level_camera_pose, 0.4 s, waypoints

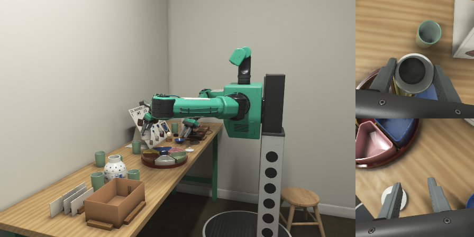R 35 464 1718, -50 80 -34, -57 0 82, 40. L -201 388 1571, -43 88 20, 43 0 90, 57. Base. Camera 559, 0 20 98, 100 1 0
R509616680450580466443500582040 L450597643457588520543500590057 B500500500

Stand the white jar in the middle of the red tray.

R509616679450580466443500582040 L478611627457588519542500591047
